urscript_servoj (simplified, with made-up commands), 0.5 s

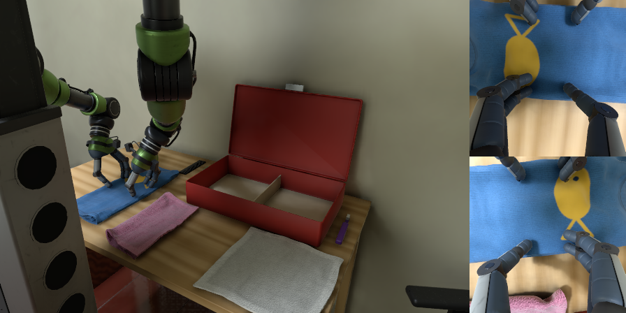R joints -33 4 60 36 -83 24, 345 58 30, 14 32 -94, 98 -17 9, 49, tips 0 -34 146, 12 33 147, -12 33 147. L joints 2 2 62 8 -103 -21, 365 169 30, 2 -35 -94, -98 18 -9, 49, tips 0 34 146, 12 -32 147, -12 -32 147. Torso joints 816. Base. Camera -422 -531 527, 87 31 -39, 35 -94 2
right: servoj([-0.5744, 0.0737, 1.0533, 0.6266, -1.4562, 0.4272])
right: rq_move(156)
right: set_thumb([0.000, -0.034, 0.146])
right: set_index([0.012, 0.033, 0.147])
right: set_middle([-0.012, 0.033, 0.147])
left: servoj([0.0399, 0.0435, 1.0904, 0.1344, -1.8028, -0.3726])
left: rq_move(156)
left: set_thumb([0.000, 0.034, 0.146])
left: set_index([0.012, -0.032, 0.147])
left: set_middle([-0.012, -0.032, 0.147])
set_torso([0.816])
set_base([0.000, 0.000, 0.0000])

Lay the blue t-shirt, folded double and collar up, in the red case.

right: servoj([-0.5733, 0.0994, 0.9815, 0.6299, -1.4201, 0.4002])
right: set_thumb([0.000, -0.033, 0.146])
left: servoj([0.0397, 0.0664, 1.0240, 0.1331, -1.7604, -0.3781])
left: set_index([0.012, -0.033, 0.147])
left: set_middle([-0.012, -0.033, 0.147])
set_base([0.000, 0.000, -0.0004])
